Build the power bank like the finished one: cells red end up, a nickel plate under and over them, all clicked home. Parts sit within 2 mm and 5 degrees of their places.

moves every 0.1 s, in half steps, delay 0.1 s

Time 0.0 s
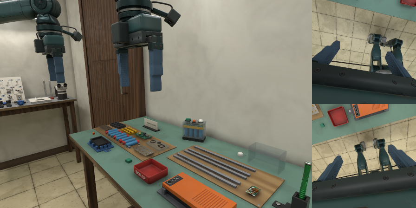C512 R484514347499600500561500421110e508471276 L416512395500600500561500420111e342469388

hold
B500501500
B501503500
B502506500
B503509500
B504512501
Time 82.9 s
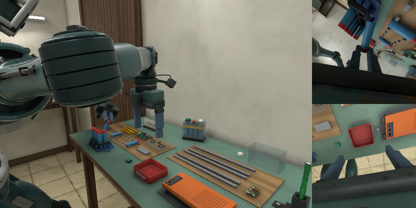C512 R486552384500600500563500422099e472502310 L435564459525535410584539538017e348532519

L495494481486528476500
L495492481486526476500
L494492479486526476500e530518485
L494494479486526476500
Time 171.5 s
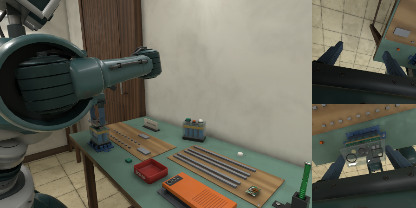C512 R427561445500600500563500422097e487500400 L388552519500600500564500423096e322507483

hold
R503506500
R504514501
R504516501
R502512501499502502500
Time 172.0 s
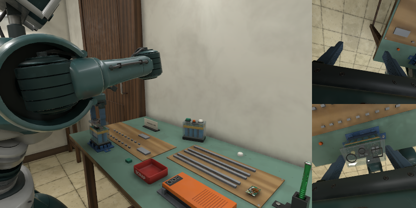C512 R427563445500600500563500422097e488501400 L388552519500600500564500423096e322507483

R500510500
R500512500
R500514500
R500516500
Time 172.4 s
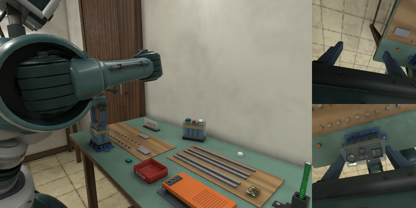C512 R428565445500600499562500422097e488502400 L388552519500600500564500423096e322507483

R502524501
R502534501
R503538500
R503540500498500499500
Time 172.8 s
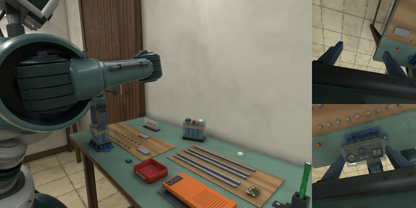C512 R427566445499600500562500422097e488503400 L388551519500600501564500423096e322507483

hold
R503534500
R503520500
R503504500
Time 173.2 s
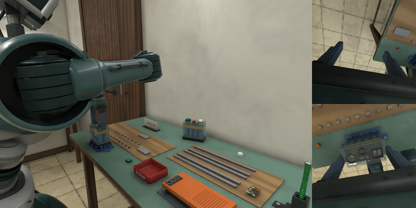C512 R427566445500600500562500422097e488503401 L388552519500600500564500423096e322507483

R503496500
R503492500
R503490500
hold
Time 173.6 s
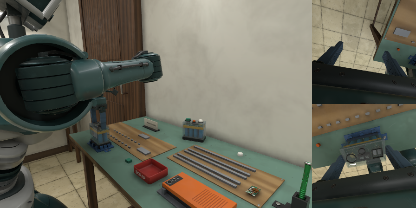C512 R427566445499600499563500422097e488503400 L388552520500600500564500423096e322507483

hold
hold
R500500500
R500504500500500497511
R500504500
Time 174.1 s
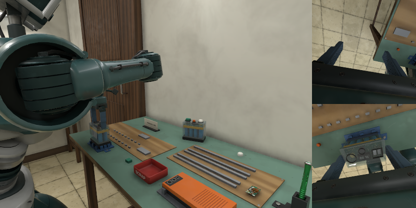C512 R427566445499600499563500422097e488503400 L388552519500600500564500423096e322507483

hold
hold
hold
hold
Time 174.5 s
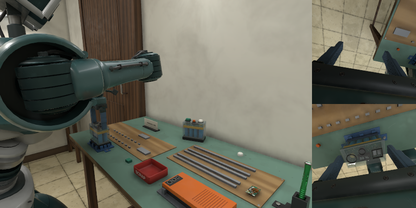C512 R428566445500600499562499422108e488503401 L388552519500600500564500423096e322507483

R500498500
R500482500
R503464497500500500460
R510450488500498500460
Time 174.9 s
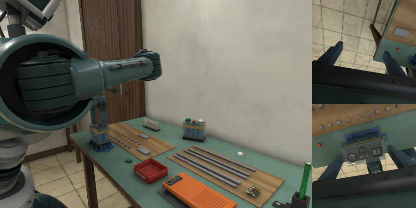C512 R428562445500600499563499422107e488501400 L388552519500600500564500423096e322507483

R523448475500498500460
R544478456502498501460
R561516439500498500460
R569542432500496500460
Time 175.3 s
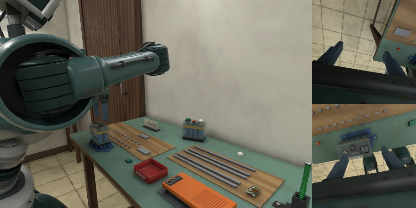C512 R434556438500600500564500423076e494497395 L388552519500600500564500423096e322507483

R569548432500496500461
R567552431
R566552432500498500500
R566550432
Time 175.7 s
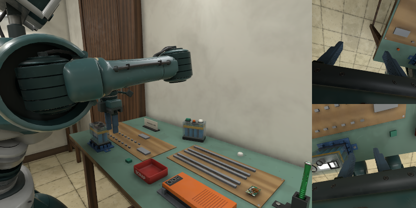C512 R449567424500600500565500424040e508502381 L388552519500600500564500423096e322507483

R566548435498496499500
R558546442e535514425
R548544451500498500500e524516437
R531542469500498500500e516516459
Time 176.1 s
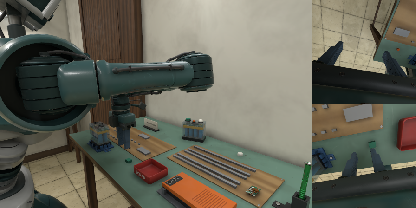C512 R462577411500600500567500426032e518507364 L388552519500600500564500423096e322507483

R515540484
R507524495
hold
hold
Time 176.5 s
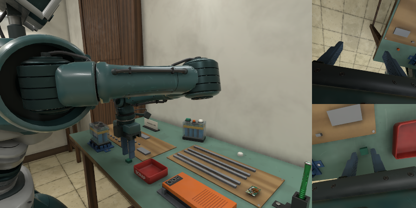C512 R465583407500600500568500426032e520510358 L388552519500600500564500423096e322507483

R500500500
R500502500
R498508499
R498516499
R498518499
R500514500
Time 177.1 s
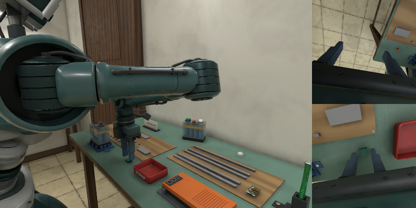C512 R465585407500600500568500426032e520511358 L388552519500600500564500423096e322507483

R500508500
R499506502
hold
hold
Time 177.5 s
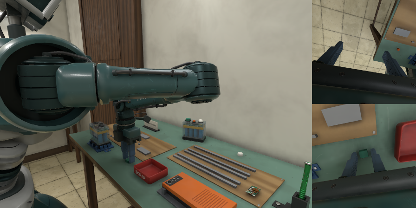C512 R465587407500600500567500426032e519513358 L388552519500600500564500423096e322507483

R500500500500500500479
hold
hold
hold
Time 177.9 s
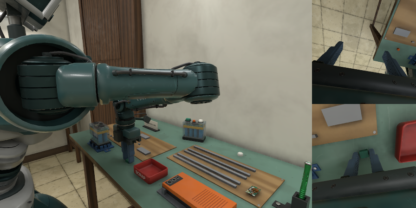C512 R465588407500600500567500426021e519513359 L388552519500600500564500423096e322507483

hold
hold
R500500500500500500492
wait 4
R499482502
R495462506
